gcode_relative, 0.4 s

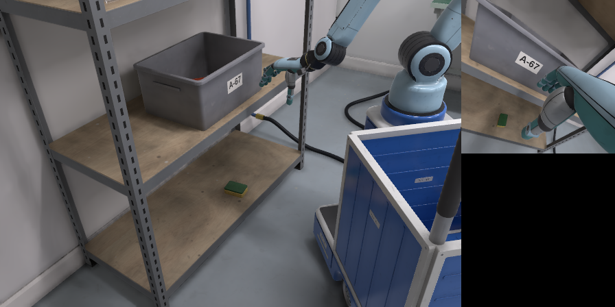R 430 423 685, 21 22 -95, 74 60 30, 104, tips 17 -5 149, 25 117 150, 4 116 150, -15 117 145, -33 115 126. Camera -887 739 1344, 82 -9 -56, -14 -99 -5

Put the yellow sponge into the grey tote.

G91 G1 X-5.1 Y-6.2 Z-97.7 A-2.2 B1.4 C3.0 S113.9
M100 (thumb) 0.4 -2.3 -0.5
M100 (index) 0.0 2.8 -0.4
M100 (middle) 0.0 2.5 0.0
M100 (ring) 0.0 2.1 0.0
M100 (little) 0.3 3.8 -2.3
